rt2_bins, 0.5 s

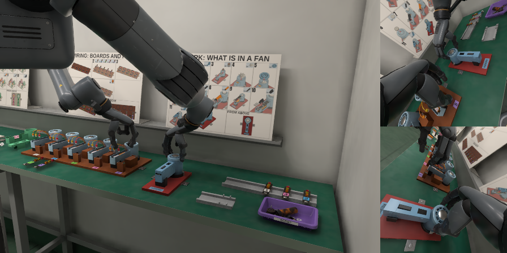R 469 138 84, 1 1 -100, -31 95 1, 49, tips 17 12 124, 26 78 124, 6 77 124, -14 43 57. L 298 206 129, 0 0 -100, -100 -6 0, 37, tips 17 -20 123, 26 -73 125, 6 -73 125, -13 -40 66. Base. Camera 68 -716 418, 46 86 -23, 88 -47 2

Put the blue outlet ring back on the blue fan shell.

0 128 128 120 128 128 128 166 128 133 125 128 126 128 128 126 127 128 128 128 128 128 128 128 128 128 157 128 128 128 128 128 128 128 128 128 128 128 128 128 128 128
